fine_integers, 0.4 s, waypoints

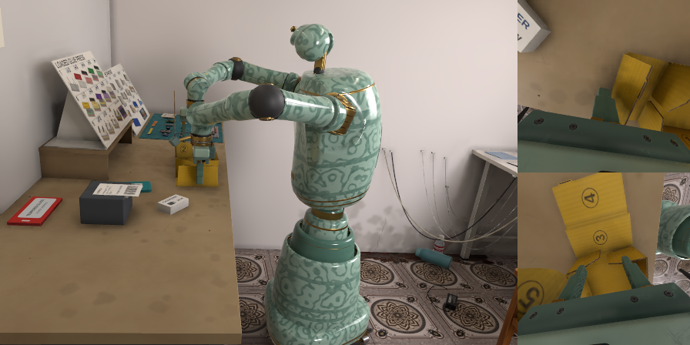R 538 -95 79, 0 0 -100, -100 -9 0, 64. L 503 217 32, -1 0 -100, 9 -100 0, 0. Base. Camera 470 1509 528, -11 -94 -33, -99 9 9
53756,-9479,7921,-23174,21203,84,6424,50257,21720,3232,-31370,-1457,111,0,0,0,0

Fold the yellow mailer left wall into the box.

53718,-9485,6769,-23289,21169,169,6566,50467,21246,1140,-31358,-1395,47,0,3,-8,-1
